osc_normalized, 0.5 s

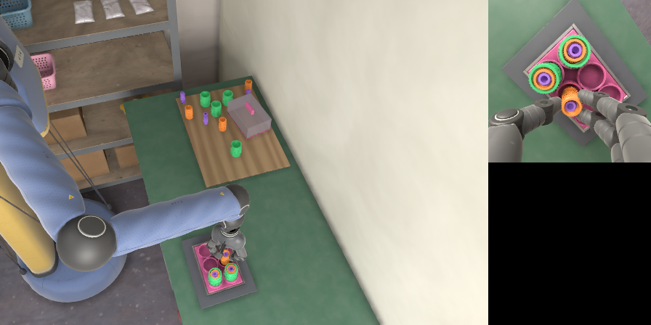R 596 -688 944, -3 2 -100, -67 74 3, 20, tips 0 -21 176, 15 21 178, -15 21 177. Camera 334 -1280 2363, 26 53 -81, 92 -38 5

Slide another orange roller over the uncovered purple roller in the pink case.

[-0.001, -0.001, -0.030, 0.001, 0.000, 0.007, 0.93, 0.000, -0.036, 0.022, 0.000, 0.019, 0.011, 0.000, 0.025, 0.013]
